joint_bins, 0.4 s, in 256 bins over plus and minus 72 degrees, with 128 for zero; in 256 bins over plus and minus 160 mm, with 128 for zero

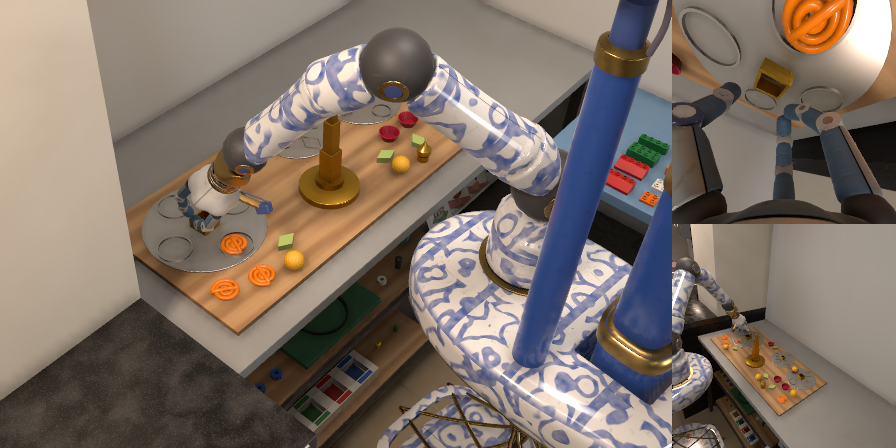R joints -56 42 -23 104 -7 10 -49, 551 311 71, 51 8 -86, -15 99 1, 36, tips 0 -60 146, 7 4 146, -8 5 147. Torso joints 530. Base. Camera -419 944 1188, 50 -51 -71, -69 -72 4

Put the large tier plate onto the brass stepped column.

129 135 129 127 128 122 130 62 128 128 128 128 128 128 128 128 128 128 128 128 128
